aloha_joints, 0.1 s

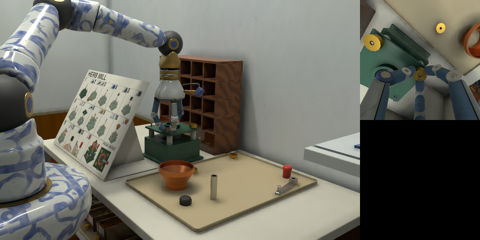R joints -59 55 -68 90 52 72 149, 544 155 940, -1 -1 -100, -98 -22 1, 19, tips 0 -17 146, 16 9 146, -15 8 146. Torso joints 527. Base. Camera -52 -717 1219, 57 79 -23, 81 -59 1
[-1.024, 0.961, -1.185, 1.563, 0.914, 1.265, 2.609, 0.13, 0.000, -0.017, 0.146, 0.016, 0.009, 0.146, -0.015, 0.008, 0.146, 0.527, 0.000, 0.000, 0.000]

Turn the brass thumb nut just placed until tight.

[-1.020, 0.950, -1.175, 1.564, 0.901, 1.260, 2.554, 0.04, 0.000, -0.016, 0.146, 0.016, 0.009, 0.147, -0.014, 0.008, 0.146, 0.527, 0.000, 0.000, 0.000]
